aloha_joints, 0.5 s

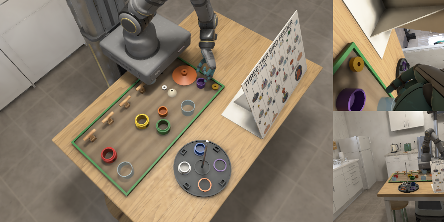R joints -12 34 35 136 -78 67 122, 312 86 86, -18 -47 -87, 93 -36 0, 32, tips 13 9 105, 12 70 106, 5 37 62. Torso joints 558. Base. Camera 667 -472 1001, -35 32 -88, 76 65 -7
[-0.215, 0.586, 0.607, 2.373, -1.356, 1.169, 2.126, 0.40, 0.013, 0.009, 0.105, 0.012, 0.070, 0.106, 0.005, 0.037, 0.062, 0.558, 0.000, 0.000, 0.000]

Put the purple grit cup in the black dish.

[-0.273, 0.806, 0.519, 2.300, -1.504, 1.178, 2.273, 0.40, 0.013, 0.008, 0.105, 0.012, 0.070, 0.106, 0.005, 0.037, 0.062, 0.558, 0.000, 0.000, 0.000]
